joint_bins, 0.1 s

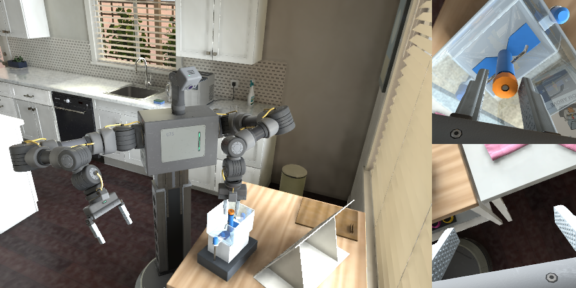R joints 100 76 -85 130 -66 -1 -69, 479 -354 283, 47 33 -82, 58 -82 0, 110. L joints 115 13 -110 110 -69 18 162, 473 95 245, 0 0 -100, 40 92 0, 36. Torso joints 815. Base. Camera 1372 -379 1016, -83 36 -42, 38 92 4

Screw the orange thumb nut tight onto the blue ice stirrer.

128 128 128 128 128 128 128 255 128 128 128 128 128 128 129 27 128 128 128 128
